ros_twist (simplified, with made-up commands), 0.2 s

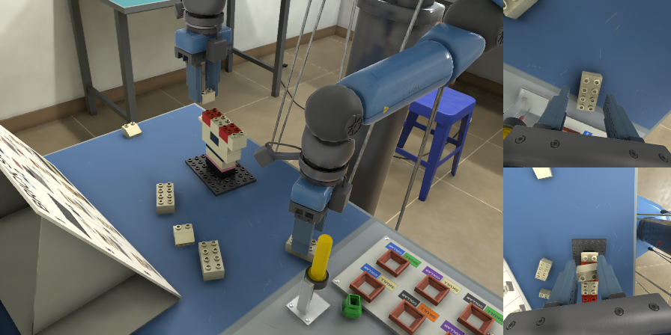R 312 -136 157, 0 0 -100, -100 -2 0, 30. L 353 187 46, 0 0 -100, -96 -29 0, 52. Base. Camera 785 457 539, -58 -55 -59, -72 69 7

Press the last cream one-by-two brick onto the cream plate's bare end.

right_twist: {linear: {x: -0.017, y: -0.003, z: -0.029}, angular: {x: 0.01, y: -0.01, z: -0.67}}
right_gripper: {position: 0.000}
left_twist: {linear: {x: 0.000, y: 0.000, z: 0.000}, angular: {x: 0.00, y: 0.00, z: 0.00}}
left_gripper: {position: 0.052}
cmd_vel: {linear: {x: 0.000, y: 0.000}, angular: {z: 0.00}}
